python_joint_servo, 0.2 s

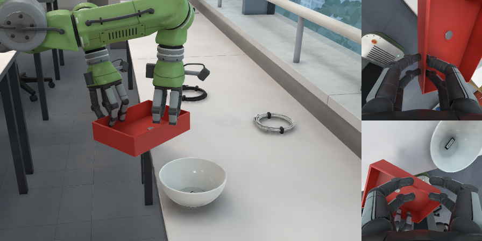R joints -6 -19 82 35 132 127 -114, 482 -163 145, -6 -4 -100, -26 -96 6, 27, tips 18 -21 130, 18 22 131, -18 21 131, -18 -22 131. L joints -40 -25 36 98 147 111 -45, 359 -53 108, 20 -24 -95, 62 -72 31, 0, tips 18 6 146, 18 -8 145, -18 -8 145, -18 6 146. Torso joints 748. Camera 366 -1066 565, 15 90 -42, 99 -16 1
right.servo_j([-0.110, -0.330, 1.423, 0.618, 2.311, 2.224, -1.992])
right.gripper.move(0.027)
right.move_thumb(0.018, -0.021, 0.130)
right.move_index(0.018, 0.022, 0.131)
right.move_middle(-0.018, 0.021, 0.131)
right.move_ring(-0.018, -0.022, 0.131)
left.servo_j([-0.695, -0.437, 0.624, 1.712, 2.572, 1.932, -0.783])
left.gripper.move(0.000)
left.move_thumb(0.018, 0.006, 0.146)
left.move_index(0.018, -0.008, 0.145)
left.move_middle(-0.018, -0.008, 0.145)
left.move_ring(-0.018, 0.006, 0.146)
torso.move(0.748)

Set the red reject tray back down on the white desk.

right.servo_j([-0.185, -0.241, 1.455, 0.434, 2.296, 2.355, -2.079])
left.servo_j([-0.695, -0.424, 0.596, 1.731, 2.572, 1.932, -0.783])
left.move_thumb(0.018, -0.020, 0.130)
left.move_index(0.018, 0.027, 0.122)
left.move_middle(-0.018, 0.027, 0.122)
left.move_ring(-0.018, -0.031, 0.118)
torso.move(0.749)
